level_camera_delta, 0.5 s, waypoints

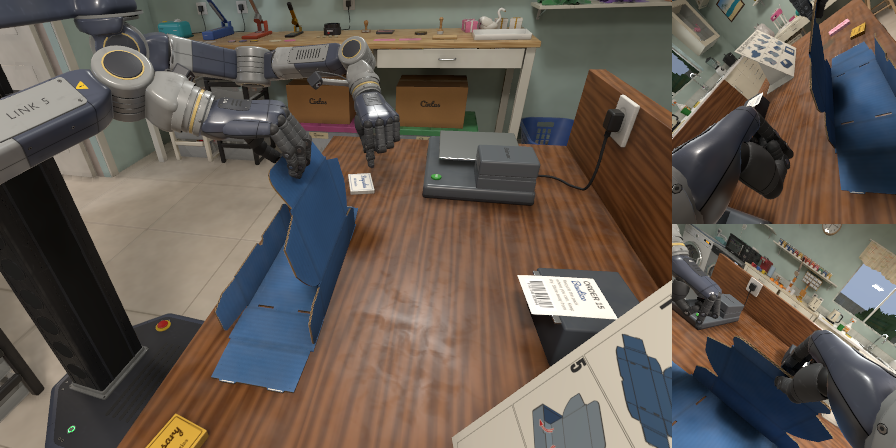R -74 236 535, 44 89 12, 90 -44 2, 0, tips 15 43 123, 16 56 125, 4 54 124, -12 51 121, -27 53 109. L 59 325 735, 6 97 -25, -21 26 94, 0, tips 21 -44 80, 17 -47 124, 6 -44 74, -10 -40 66, -22 -39 59. Base. Camera 448, -2 54 84, 100 4 0

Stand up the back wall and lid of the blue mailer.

R515498497502499507500t501526487i504480491m501496498r501498499l500501500 L500500500500500500500t500500500i499499500m500500500r500500500l500500500 B500500500
